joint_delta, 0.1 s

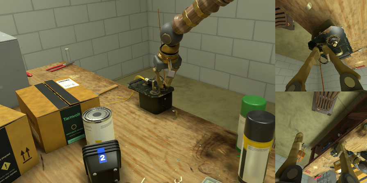R joints 130 10 80 98 128 84 -99, 363 21 379, 0 0 -100, 0 100 0, 100. L joints 112 41 33 82 -46 -35 -41, 565 304 103, 21 -29 -93, 79 62 -1, 9. Torso joints 460. Camera 322 1119 468, 36 -83 -42, -93 -37 -6

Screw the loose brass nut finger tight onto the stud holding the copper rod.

R500499500499500500500500 L500504501497499498494499
